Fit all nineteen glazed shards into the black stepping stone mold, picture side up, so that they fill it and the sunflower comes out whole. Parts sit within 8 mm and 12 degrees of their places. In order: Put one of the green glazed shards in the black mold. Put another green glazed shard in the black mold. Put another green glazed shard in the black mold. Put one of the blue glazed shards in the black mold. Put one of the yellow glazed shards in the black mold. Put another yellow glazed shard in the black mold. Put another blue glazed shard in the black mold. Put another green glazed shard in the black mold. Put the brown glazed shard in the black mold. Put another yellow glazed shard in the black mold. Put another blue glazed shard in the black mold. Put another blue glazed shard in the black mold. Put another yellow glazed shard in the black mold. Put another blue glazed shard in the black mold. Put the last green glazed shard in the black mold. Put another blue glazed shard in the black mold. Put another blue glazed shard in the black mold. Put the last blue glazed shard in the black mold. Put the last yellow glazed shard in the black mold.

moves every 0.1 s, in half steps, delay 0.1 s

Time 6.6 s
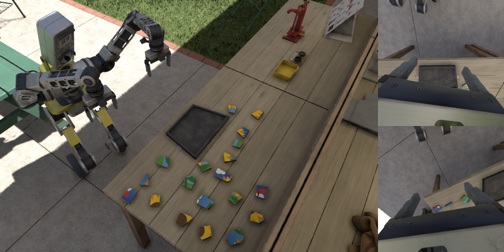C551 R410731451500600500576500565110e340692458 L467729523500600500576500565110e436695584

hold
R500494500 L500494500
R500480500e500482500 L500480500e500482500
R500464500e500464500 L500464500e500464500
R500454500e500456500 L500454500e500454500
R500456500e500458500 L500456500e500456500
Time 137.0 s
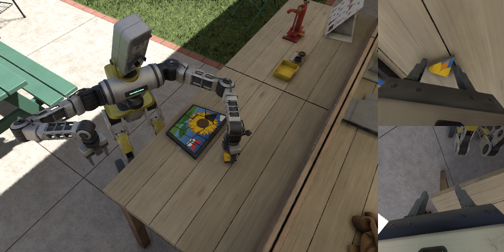C551 R403769417500600500571500570066e333727426 L555790434500600500521500402067e551742505

hold
hold
hold
L500498500
L500482500
L498462502
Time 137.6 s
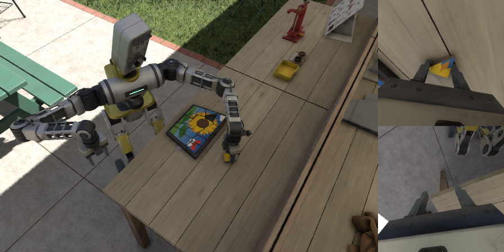C551 R403770417500600500571500570066e333727426 L555790434500600500521500402050e551742505

L495456513500496500500
L490462531500490500500
L482470559500480500500
L476474583500470500500
L470484603500460500500
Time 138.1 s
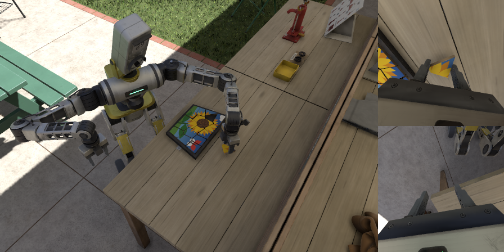C551 R403770417500600500571500570066e333727426 L552781443500600499532499405050e553739512

L466494612500452502500e515496605
L465500617502448502500e508494609
L464502615502446502500e500490609
L464506615502446502500
L464510615500448502500
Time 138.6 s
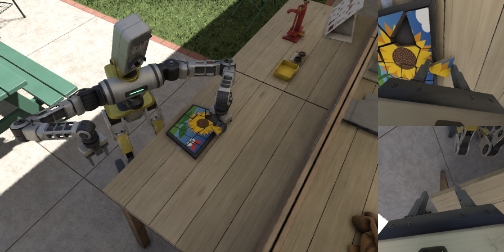C551 R403770417500600500571500570066e333727426 L543779472501600499570499429050e556738539

L467512608500456502500
L470512595500466502500
L478510568500476502500
L487506542502486502500
L494504518502494502500
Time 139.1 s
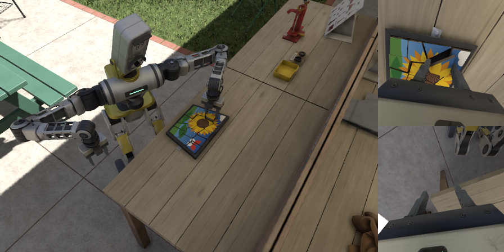C551 R403769417500600500571500570066e333727426 L535782496501600499589499455050e549734566

hold
L500500502
hold
hold
L500502500500498500500
L502504500
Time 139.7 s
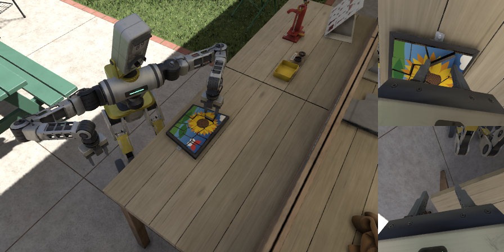C551 R403770417500600500571500570066e333727426 L535782497500600500590500456050e548734568

L500514500
L500520500
L500516500
L498508500
hold
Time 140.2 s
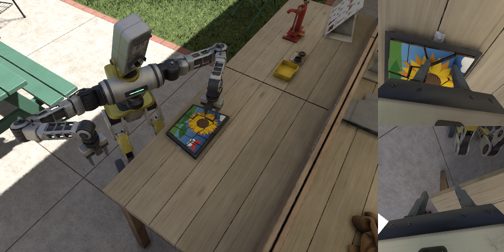C551 R403770417500600500571500570066e333727426 L535786497500600500590500457050e547734568

L500502500500500500510
L500502500500500500505
L500498500
L500484500
L502472502
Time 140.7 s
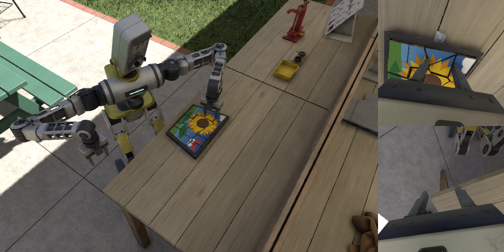C551 R403770417500600500571500570066e333727426 L534786498500600500590500457055e547734568

L508470510
L519474522498500500515
L536482543
L553484562500500500500
L564480576e446490569
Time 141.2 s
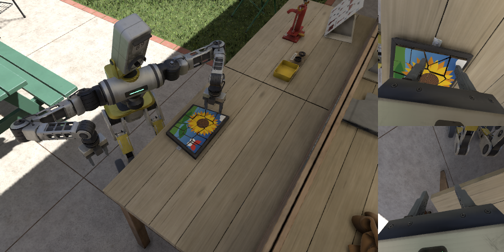C551 R403770417500600500571500570066e333727426 L539780502500600499590500457070e544732574

L568474583e444496562
L565468580e450496550
L559466571e461500537
L544472552e476502522
L527482531e488500511
